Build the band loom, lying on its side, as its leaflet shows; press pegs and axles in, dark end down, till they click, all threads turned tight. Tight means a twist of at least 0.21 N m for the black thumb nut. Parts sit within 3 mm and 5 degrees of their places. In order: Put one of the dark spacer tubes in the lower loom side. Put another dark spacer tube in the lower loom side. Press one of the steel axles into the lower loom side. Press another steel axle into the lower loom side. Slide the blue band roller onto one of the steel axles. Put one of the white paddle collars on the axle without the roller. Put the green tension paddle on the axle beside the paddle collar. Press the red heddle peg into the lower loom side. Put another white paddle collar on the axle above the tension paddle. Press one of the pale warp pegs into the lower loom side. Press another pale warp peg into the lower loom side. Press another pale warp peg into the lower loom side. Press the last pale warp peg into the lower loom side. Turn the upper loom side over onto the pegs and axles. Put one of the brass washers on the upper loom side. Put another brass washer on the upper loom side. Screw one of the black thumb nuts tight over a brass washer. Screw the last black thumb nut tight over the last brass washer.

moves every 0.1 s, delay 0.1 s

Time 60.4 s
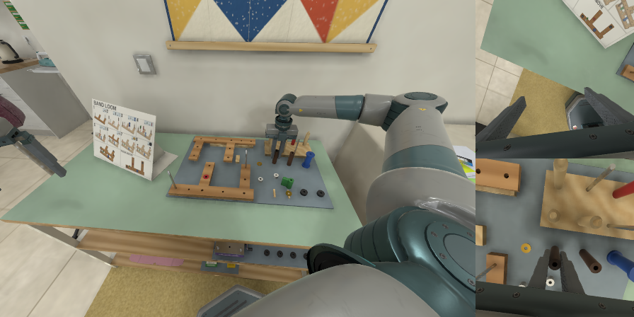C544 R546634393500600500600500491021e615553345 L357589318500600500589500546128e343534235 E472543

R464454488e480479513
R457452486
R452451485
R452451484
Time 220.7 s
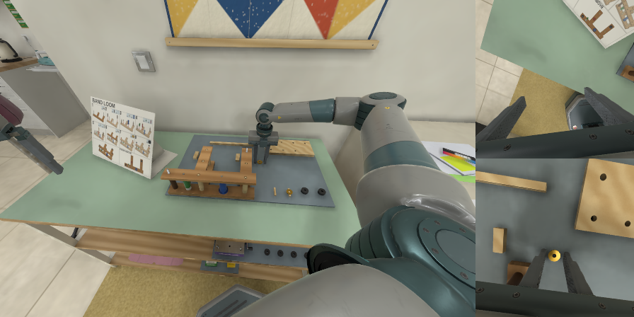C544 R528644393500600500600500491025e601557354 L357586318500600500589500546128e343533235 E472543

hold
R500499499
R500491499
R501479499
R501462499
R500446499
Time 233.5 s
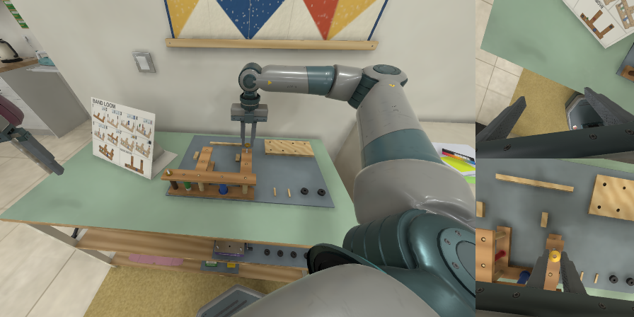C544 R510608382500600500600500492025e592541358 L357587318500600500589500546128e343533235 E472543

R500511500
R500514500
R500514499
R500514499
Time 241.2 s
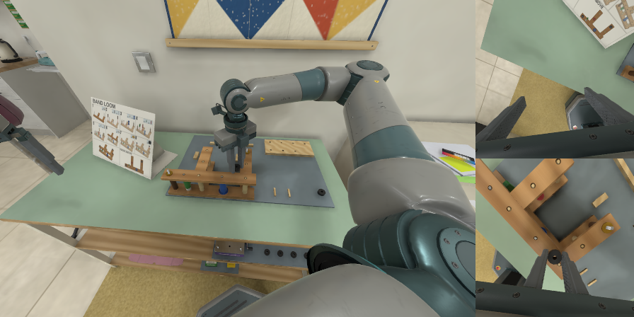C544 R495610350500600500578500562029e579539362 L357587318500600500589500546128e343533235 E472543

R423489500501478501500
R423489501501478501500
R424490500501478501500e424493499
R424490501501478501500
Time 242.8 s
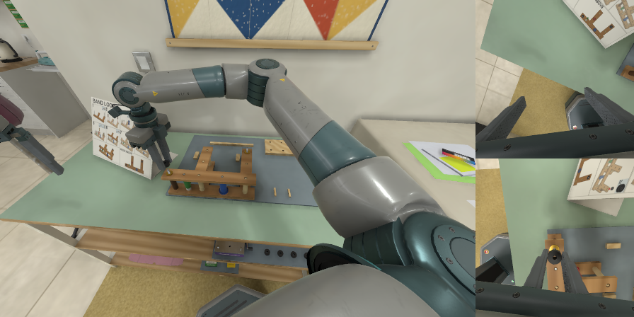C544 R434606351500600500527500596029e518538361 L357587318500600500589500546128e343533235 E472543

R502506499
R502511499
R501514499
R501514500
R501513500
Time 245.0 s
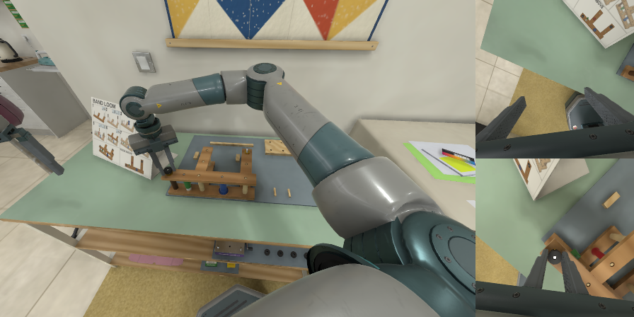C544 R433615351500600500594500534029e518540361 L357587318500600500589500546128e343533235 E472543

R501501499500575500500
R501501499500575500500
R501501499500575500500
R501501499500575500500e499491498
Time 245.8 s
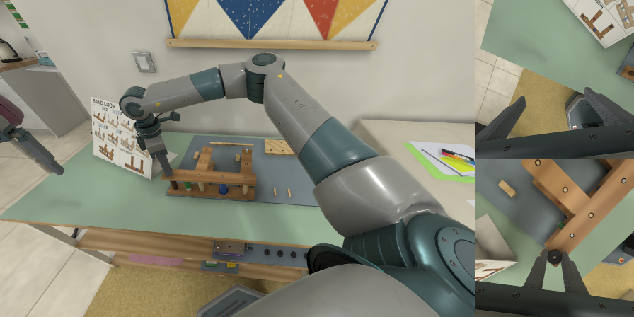C544 R433615351500600500530500405029e517535360 L357587318500600500589500546128e343533235 E472543

R501501500500574501500
R501501500500575501500e498486496
R501501500500575500500
R501501500500575500500
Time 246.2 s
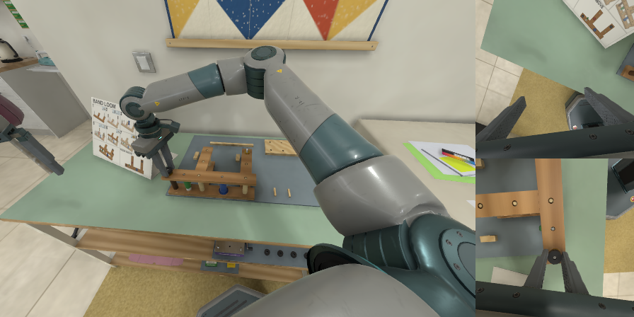C544 R434615351500600500452500412029e516530359 L357587318500600500589500546128e343533235 E472543

R501501500500575500500
R501501500500575500500
R501501500500575500500e496485494
R501501500500574500500
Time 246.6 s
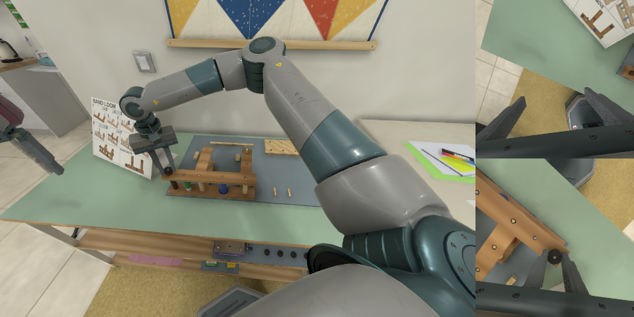C544 R434615351500600500406500465029e516527358 L357587318500600500589500546128e343533235 E472543

R501501500500574500500
R501501500500575500500
R501501500500571500500
R501501500500553500500
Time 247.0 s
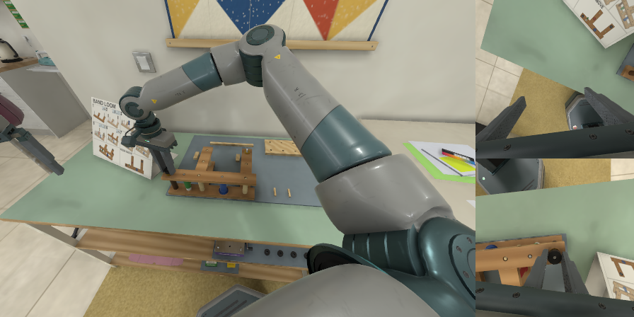C544 R434615351500600500410500543029e514522356 L357587318500600500589500546128e343533235 E472543

hold
hold
hold
hold
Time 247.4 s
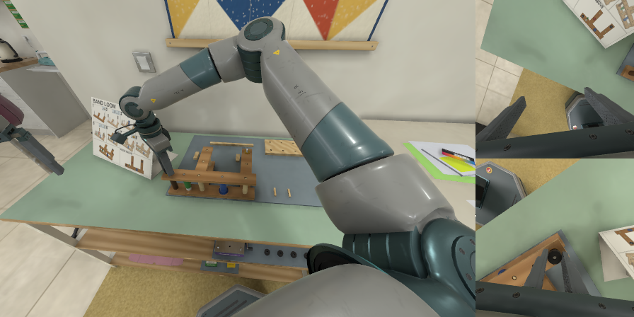C544 R433615351500600500430500571029e514520355 L357587318500600500589500546128e343533235 E472543

hold
R502501500500500500513
hold
hold
R501500499
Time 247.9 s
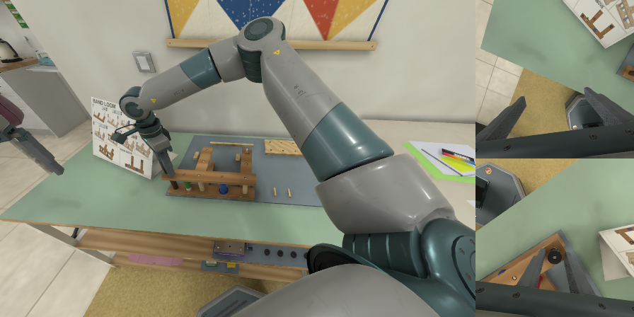C544 R434615351500600500430500572042e514520355 L357587318500600500589500546128e343533235 E472543

R501500499500497500500
R501499499500478501500e501502501
R501499499500456501500
R501500499500438501500
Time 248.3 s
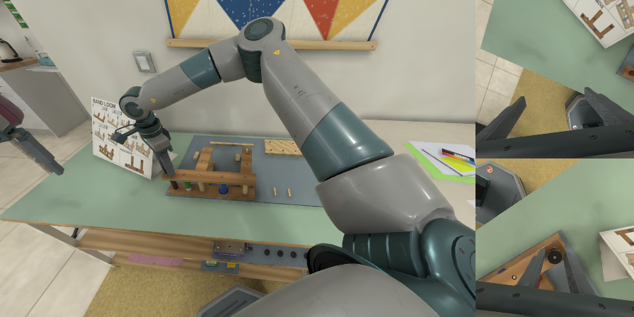C544 R434615351500600500427500568042e514520355 L357587318500600500589500546128e343533235 E472543

R501500499501430500500
R501500500501427500500
R501500500501426500500
R501501500500426500500
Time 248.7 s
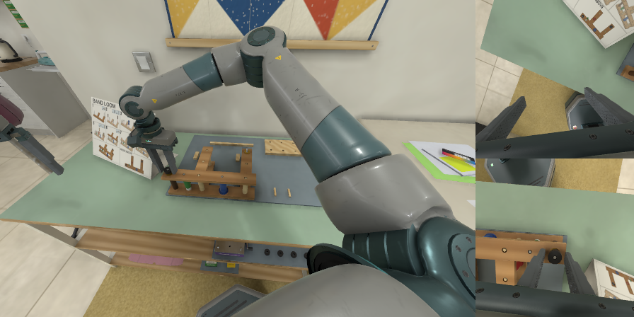C544 R434615351500600500400500506042e515524357 L357587318500600500589500546128e343533235 E472543

R501501500500426500500
R501501500500425500500e502515505
R501500499500425500500
R501501499500425500500
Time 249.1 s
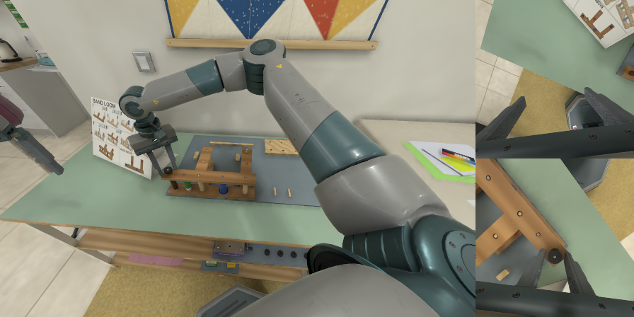C544 R434615351500600500426500432042e516529359 L357587318500600500589500546128e343533235 E472543

R501500499500425500500
R502501499500426500500e502510503
R501500500500426500500
R501500500500426500500
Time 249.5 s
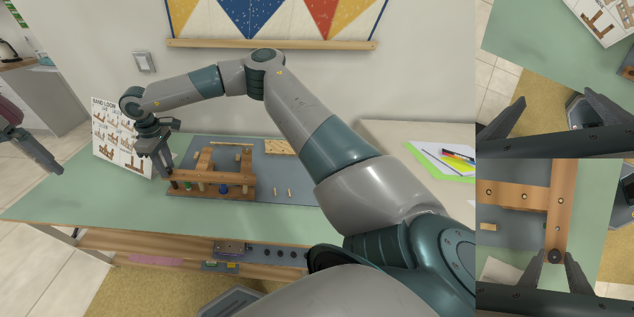C544 R433615351500600500498500400042e517533360 L357587318500600500589500546128e343533235 E472543

R501501499500425500500
R501501500500425500500
R502501500500425500500
R501500500500426500500e502509502
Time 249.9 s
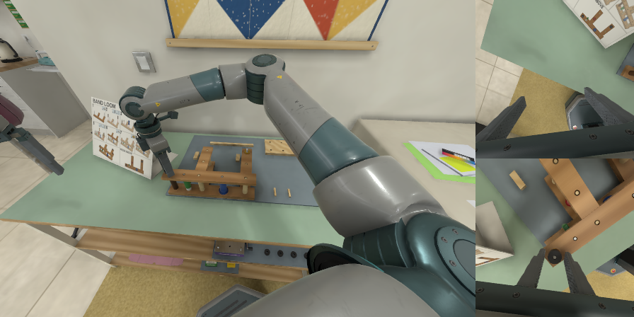C544 R434615351500600500571500429042e517537361 L357587318500600500589500546128e343533235 E472543

R501501499500426500500
R501500499500425500500
R501501499500425500500
R501500499500425500500e500506501
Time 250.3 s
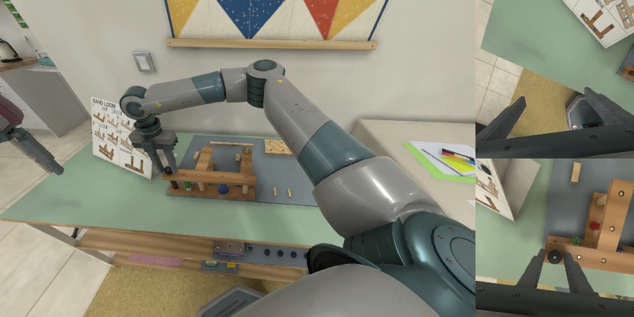C544 R434615351500600500600500502042e518539361 L357587318500600500589500546128e343533235 E472543

R501501500500426500500
R501500500500426500500
R501501500500429500500
R501500499500447500500
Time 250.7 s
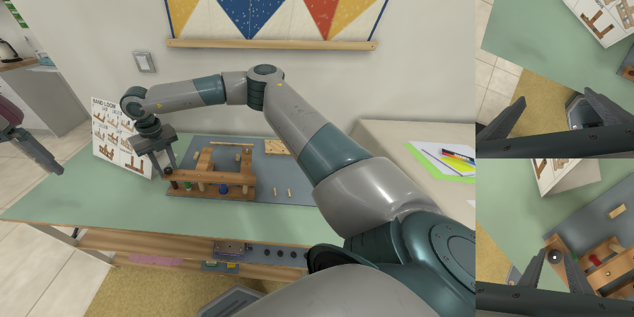C544 R434615351500600500568500573042e518542362 L357587318500600500589500546128e343533235 E472543

hold
hold
R501500499501496500460
R501501500501499500460
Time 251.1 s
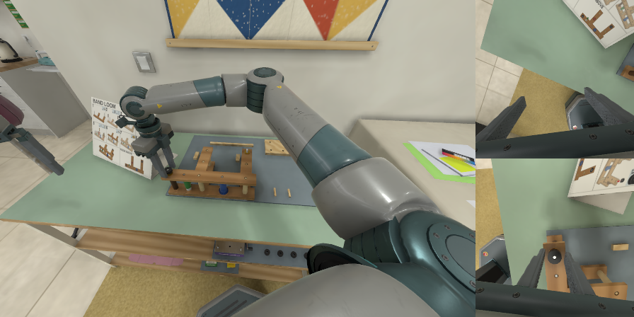C544 R434615351500600500528500596042e518544362 L357587318500600500589500546128e343533235 E472543

R501501500500500500469
hold
R501501500500504500500
R501501500500522500500
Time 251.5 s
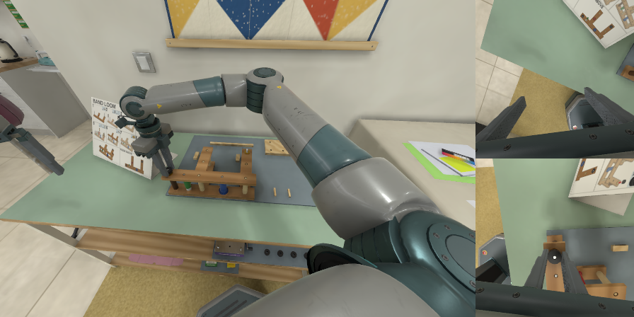C544 R434615351500600500528500596028e518544362 L357587318500600500589500546128e343533235 E472543

R501501500500544500500e500494499
R501501500500562500500
R501501500501570500500
R501501500500573500500
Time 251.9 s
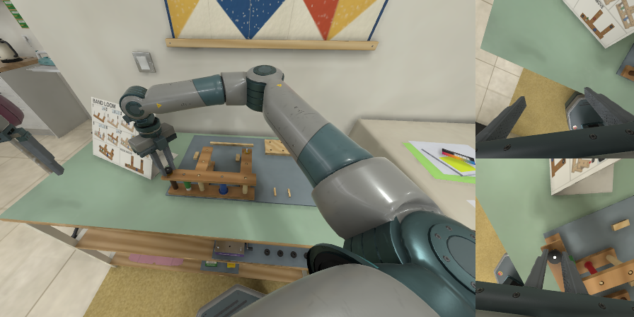C544 R433615351500600500574500567028e518542362 L357587318500600500589500546128e343533235 E472543

R501501500500574500500
R501501500500575500500e499490498
R501501500500575500500
R501501500500575500500
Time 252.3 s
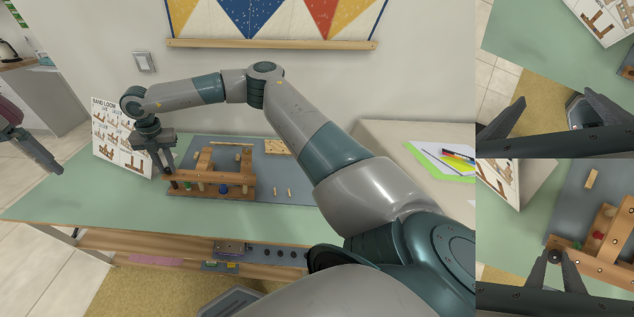C544 R433615351500600499600500494028e518539361 L357587318500600500589500546128e343533235 E472543

R501501500501574500500
R501501500501574500500
R501501500500575500500
R501501500500575500500e498488497
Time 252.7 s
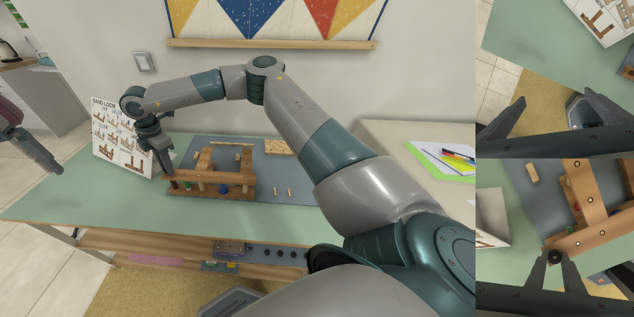C544 R434615351500600500565500424028e517536361 L357587318500600500589500546128e343533235 E472543

R501501500500575500500
R501501500500575500500
R501501500500575500500
R501501500500575500500
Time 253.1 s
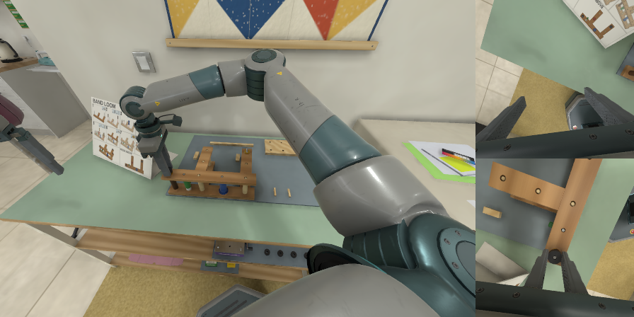C544 R433615351500600500500500400028e517533360 L357587318500600500589500546128e343533235 E472543

R501501500500574500500
R501501500500574500500e497485495
R501501500500575500500
R501501500500575500500
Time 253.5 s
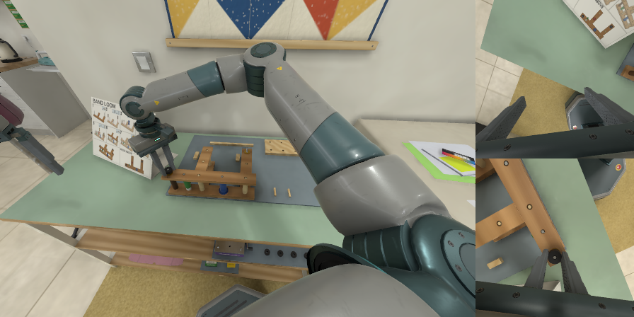C544 R433615351500600500428500430028e516530359 L357587318500600500589500546128e343533235 E472543

R501501500500575500500
R501501499500575500500
R501501499500575500500
R501501499500575500500
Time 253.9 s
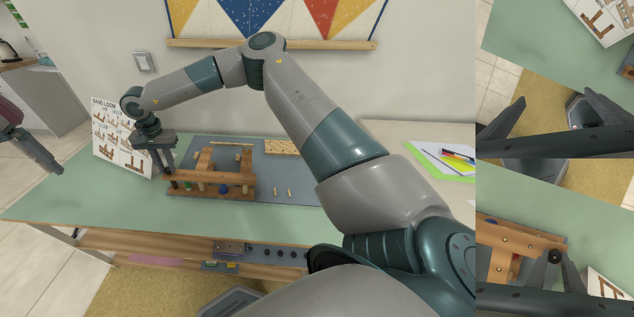C544 R433615351500600500400500504027e515525357 L357587318500600500589500546128e343533235 E472543

R501501499500571500500
R501501499500552500500
R501501499500530500500
hold
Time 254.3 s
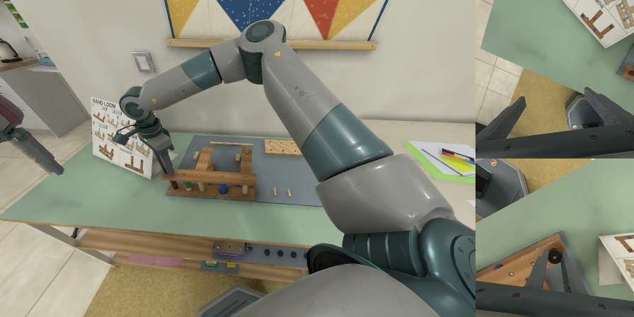C544 R434615351500600500426500567027e514521355 L357587318500600500589500546128e343533235 E472543

hold
hold
hold
R501500500500500500515
hold
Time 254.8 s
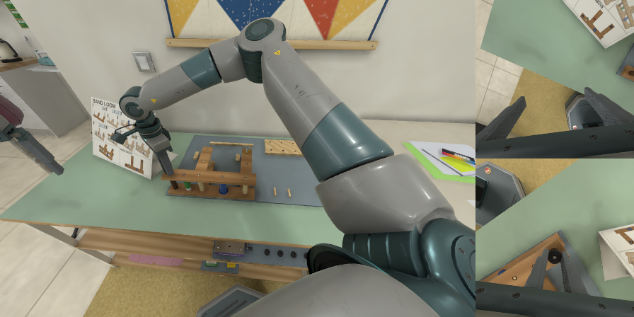C544 R434615351500600500431500572027e514520355 L357587318500600500589500546128e343533235 E472543

hold
hold
R501501499500497500500
R501501499500478500500e500503501
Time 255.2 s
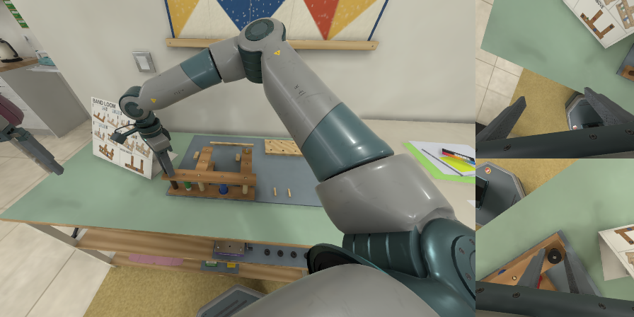C544 R434615351500600500430500572042e514520355 L357587318500600500589500546128e343533235 E472543

R501501499500456500500
R501500500500438500500
R502500500500430500500
R502501500500427500500
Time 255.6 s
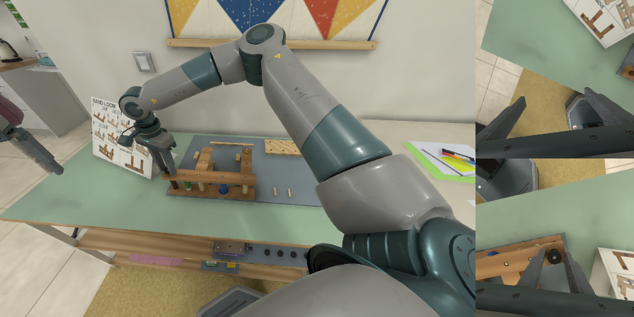C544 R434615351500600500406500535042e514522356 L357587318500600500589500546128e343533235 E472543

R502501500500426500500
R501500500500426501500
R501500499500426500500e503513505
R501500499500425501500
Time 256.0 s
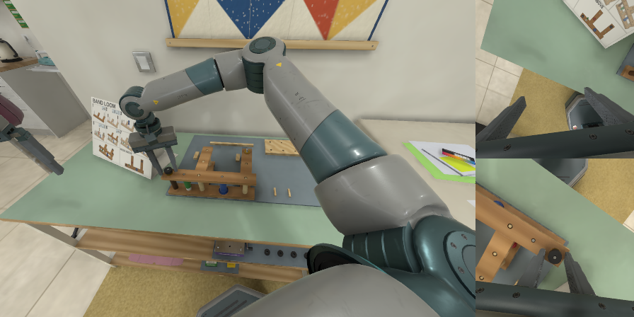C544 R434615351500600500414500448042e516529358 L357587318500600500589500546128e343533235 E472543

R501501499500425500500
R501501500500425500500
R501501500500426500500
R501501500500426500500e502512503
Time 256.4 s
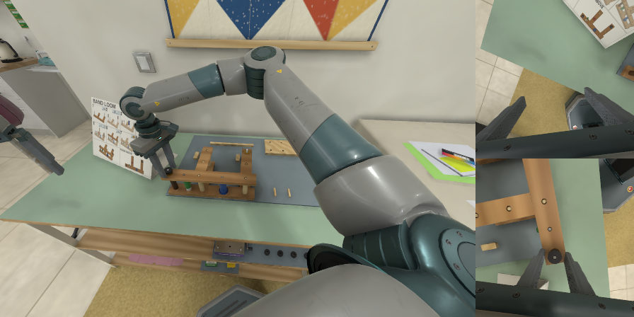C544 R434615351500600500469500405042e517532359 L357587318500600500589500546128e343533235 E472543

R501500500500425500500
R501500499500425500500
R501501499500425500500
R502501500500426500500e501509502
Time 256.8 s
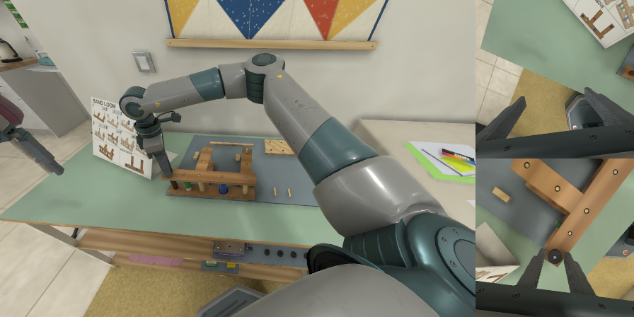C544 R433615351500600500555500417042e517536361 L357587318500600500589500546128e343533235 E472543

R502501499500426500500
R502501499500426500500
R501500499500425500500
R501500500500425500500
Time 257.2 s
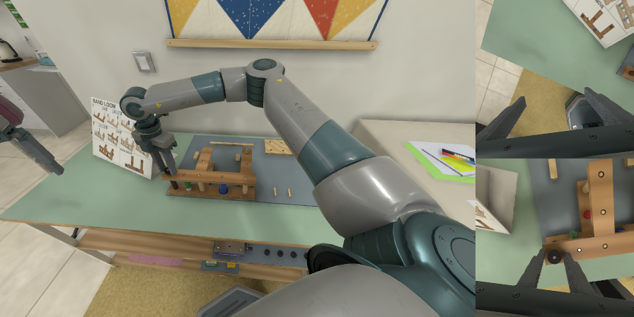C544 R434615351500600500596500472042e518538361 L357587318500600500589500546128e343533235 E472543

R501500500500425500500e500507501
R501501499500425500500
R501501499500425500500
R501501499500425500500
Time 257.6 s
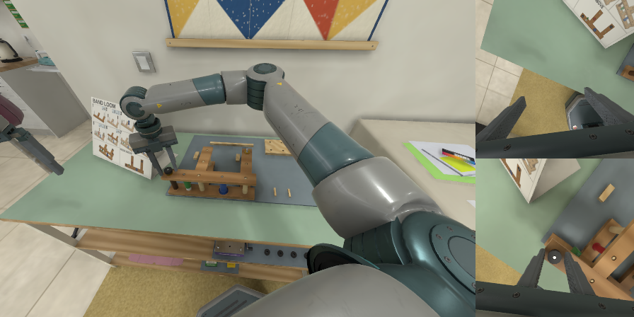C544 R434615351500600500586500550042e518541362 L357587318500600500589500546128e343533235 E472543

R501500500500429500500
R501500500500448500500
R501501500500470500500
hold
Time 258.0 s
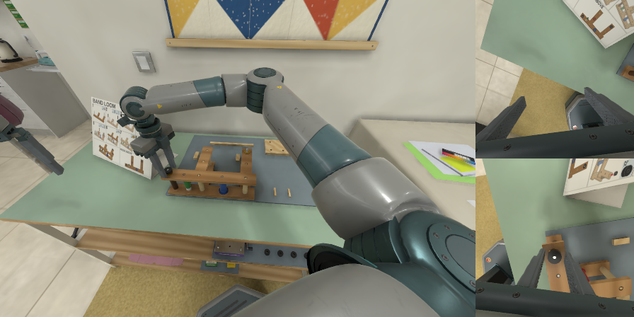C544 R434615351500600500531500595042e518544362 L357587318500600500589500546128e343533235 E472543

R501500499500496500460
R501500499500499500460
R501500499500500500469
hold
